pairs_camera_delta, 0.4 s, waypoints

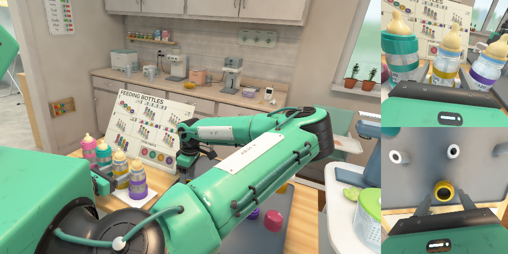R -12 198 846, -6 91 41, -39 36 -85, 70. L -259 163 843, 55 -23 80, 83 28 -48, 76. Base. Camera 585, 6 -91 -42

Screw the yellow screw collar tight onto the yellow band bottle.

R: position x=-1 y=+21 z=+11 rotation rx=+0.1 ry=+0.0 rz=+0.0 | L: position x=-1 y=-1 z=+1 rotation rx=+0.0 ry=+0.0 rz=-0.1 | base forward=+0 left=+0 turn_left=+0.0
